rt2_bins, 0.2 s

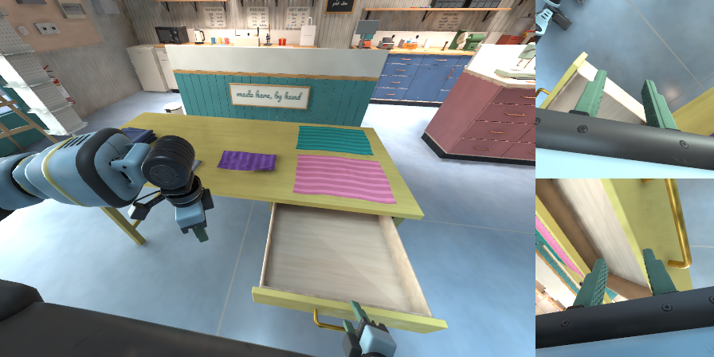R 293 -183 811, 75 -1 -66, -64 20 -74, 45. L 387 212 973, 0 0 -100, 87 50 0, 45. Base. Head 9 43. Camera 171 12 1369, 72 11 -68, 15 -99 0

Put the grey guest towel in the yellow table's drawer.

0 152 130 136 127 120 129 151 131 124 127 128 128 140 151 128 128 128 128 128
